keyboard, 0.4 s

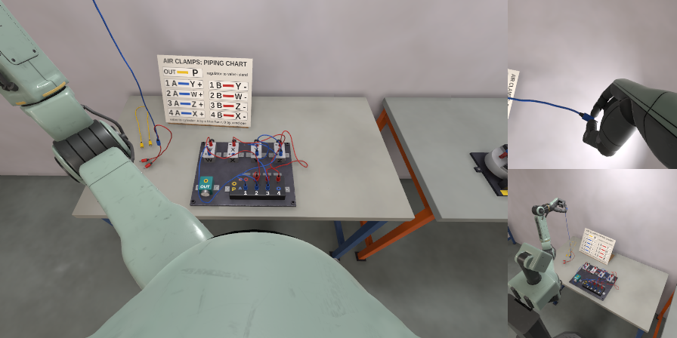R -325 93 592, 64 40 66, -61 -25 75, 1, tips 23 41 129, 24 68 131, 8 54 76, -13 51 67. Base. Head 0 56. Camera 811, 0 83 56, 100 0 0

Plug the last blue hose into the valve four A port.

> r1 x1 thumb -1 0 -1
